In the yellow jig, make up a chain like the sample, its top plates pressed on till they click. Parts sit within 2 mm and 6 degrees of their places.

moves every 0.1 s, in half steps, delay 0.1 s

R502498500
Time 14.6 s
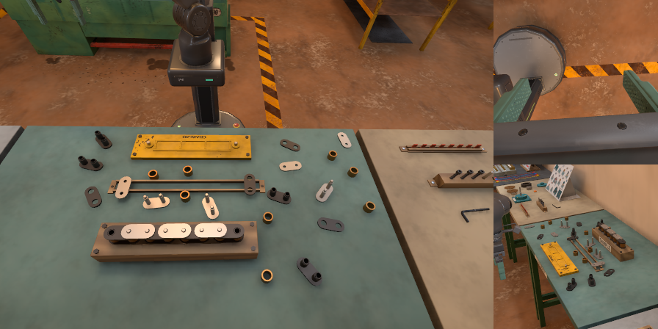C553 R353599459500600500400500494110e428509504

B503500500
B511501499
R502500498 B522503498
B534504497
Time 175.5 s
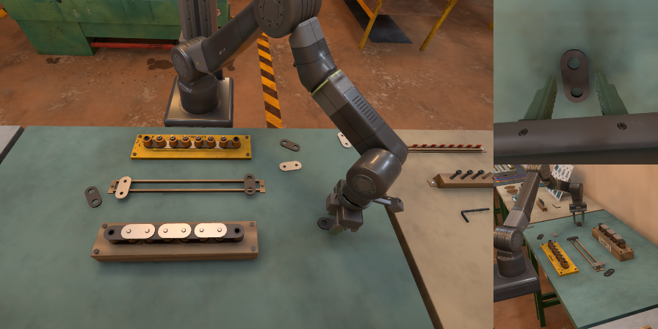C553 R564655314500600500482500402046e520548380

R498510502
hold
hold
R498498500500500500460
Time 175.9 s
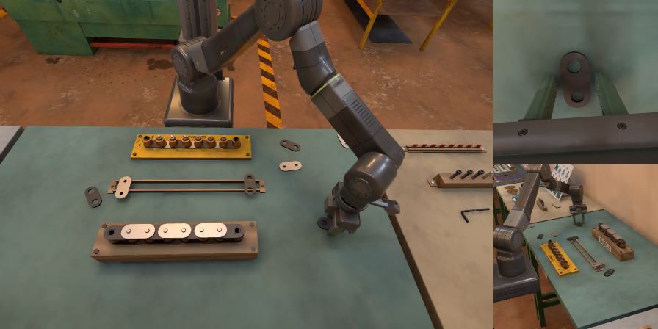C553 R564657314500600500482500402046e521549380

R498498500500500500460
R498498502500500500460
hold
R500498502500500500467
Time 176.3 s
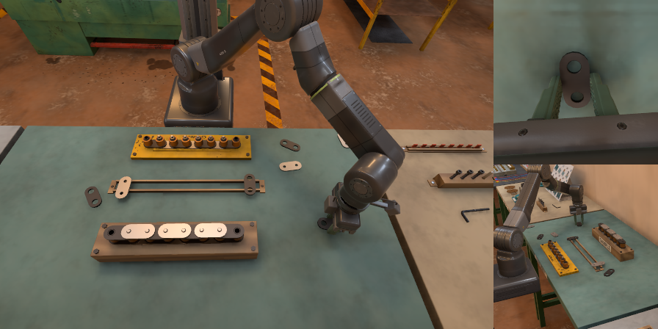C553 R564657314500600500482500402033e521549380

hold
hold
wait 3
R498480502
R495464505
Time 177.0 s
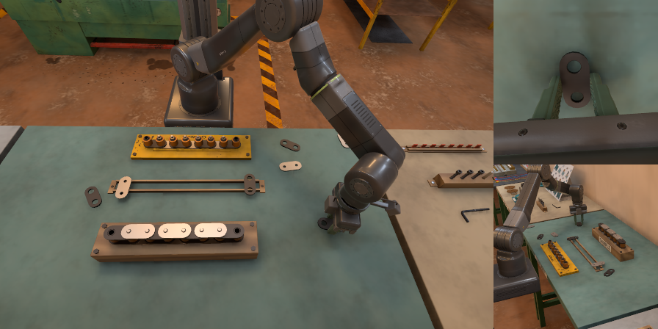C553 R564657314500600500482500402033e521549380

R479452519
R460454536500498500500
R441468553500494500500
R428488568500494500500
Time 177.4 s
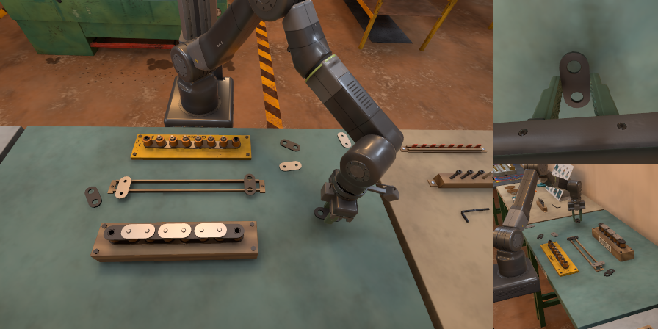C553 R558648319500600500483500401033e516542384

R422498573500494500500
R422496573500494500500
R422494573500492500500
R422490573500492500500
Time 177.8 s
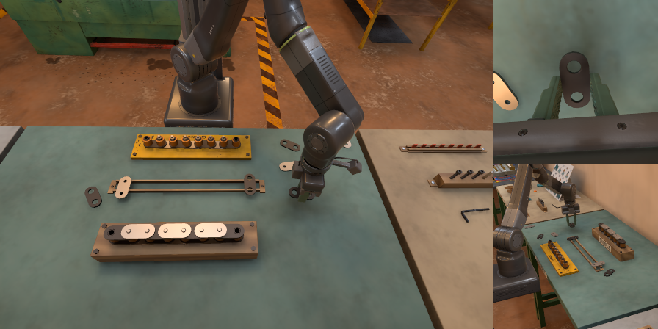C553 R542647334500600500488500401033e506529393

R422484571502494502500
R424478571502494502500
R424474571500494500500
R424472571500494500500
